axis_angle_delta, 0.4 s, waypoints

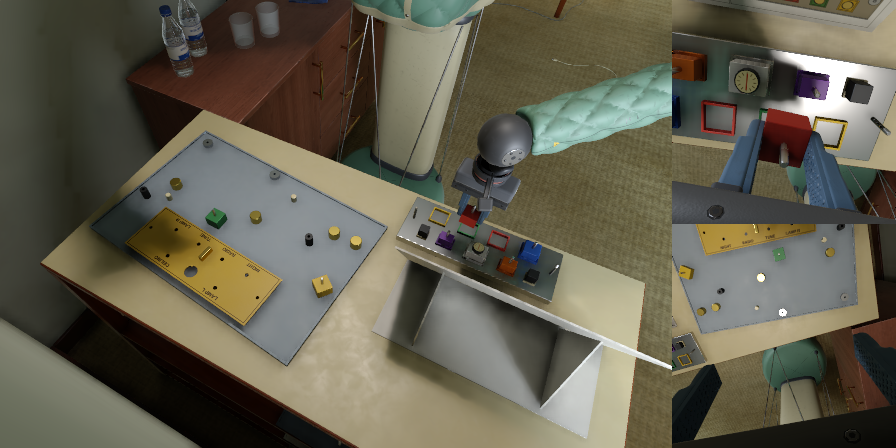R 735 -79 1365, 0 0 -100, 0 -100 0, 110. L 576 420 939, 0 0 -100, -1 -100 0, 33. Camera 1184 457 1660, -49 -30 -82, -53 85 1

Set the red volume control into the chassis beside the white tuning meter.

right position: 0.0 -0.1 0.0
left position: -3.1 5.9 -1.2; rotation: -0.01 0.05 1.00 3.7; gripper: 2.3
